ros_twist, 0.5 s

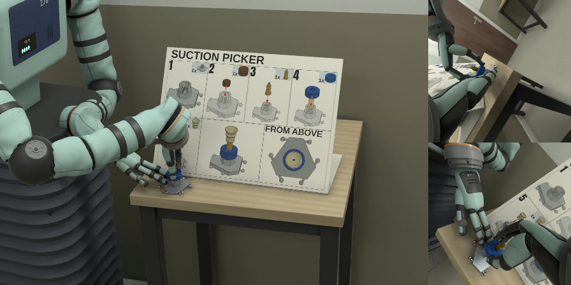R 408 -5 42, 0 -1 -100, -31 95 -1, 28, tips 13 20 104, 21 60 106, 5 61 105. L 305 6 -15, 11 24 -97, -99 -2 -11, 25, tips 47 -87 63, 23 -121 81, 4 -128 86. Base. Camera 1039 -1273 827, -34 82 -45, 93 36 -5

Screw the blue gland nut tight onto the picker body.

right_twist: {linear: {x: -0.001, y: -0.001, z: 0.001}, angular: {x: 0.02, y: 0.00, z: -1.07}}
right_gripper: {position: 0.012}
right_thumb: {thumb_x: 0.000, thumb_y: 0.004, thumb_z: -0.001}
right_index: {index_x: 0.000, index_y: -0.002, index_z: 0.000}
right_middle: {middle_x: 0.000, middle_y: -0.002, middle_z: 0.000}
left_twist: {linear: {x: -0.001, y: 0.000, z: 0.000}, angular: {x: 0.00, y: 0.00, z: 0.00}}
left_gripper: {position: 0.010}
left_thumb: {thumb_x: 0.000, thumb_y: 0.000, thumb_z: 0.000}
left_index: {index_x: 0.000, index_y: 0.000, index_z: 0.000}
left_middle: {middle_x: -0.001, middle_y: 0.002, middle_z: 0.003}
cmd_vel: {linear: {x: 0.000, y: 0.000}, angular: {z: 0.000}}
